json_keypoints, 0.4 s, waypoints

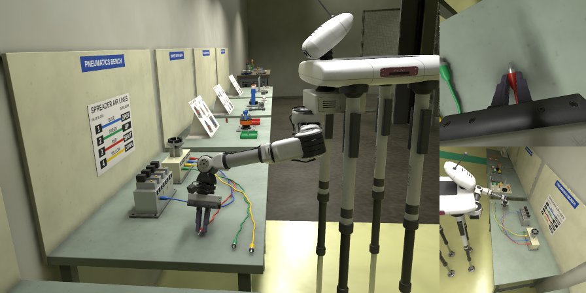R 697 353 820, 15 40 -90, 94 -34 0, 14. Base. Camera 622 1487 1420, 0 -97 -26, -100 2 -5
{"arm": {"points": [679.1, 304.6, 928.7, 681.0, 358.8, 820.3, 713.3, 347.0, 820.4]}, "base": [0.0, 0.0, 0.000]}

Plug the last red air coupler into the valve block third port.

{"arm": {"points": [675.1, 269.2, 982.4, 692.7, 318.8, 874.1, 710.3, 308.3, 874.1]}}
